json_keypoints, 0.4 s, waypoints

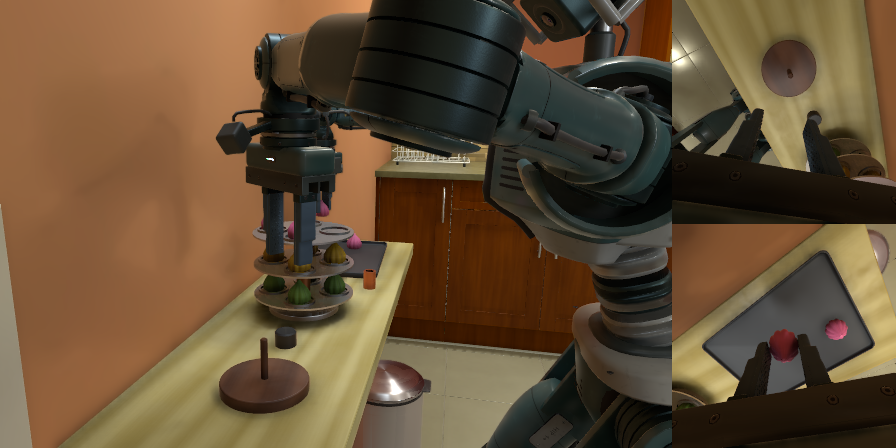R 514 -328 976, -1 0 -100, -32 -95 0, 31. L 389 241 1030, 2 -1 -100, 83 -56 2, 46. Base. Camera 188 800 1188, 24 -95 -21, -97 -25 1
{"right": {"points": [514.6, -328.4, 1095.9, 522.0, -303.7, 975.9, 505.3, -352.4, 975.9]}, "left": {"points": [387.5, 242.2, 1150.1, 416.5, 222.7, 1030.7, 362.1, 259.9, 1029.6]}, "base": [0.0, 0.0, 0.000]}

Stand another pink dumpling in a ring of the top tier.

{"right": {"points": [464.2, -186.4, 1154.5, 470.9, -162.4, 1034.5, 454.6, -209.8, 1034.6]}}
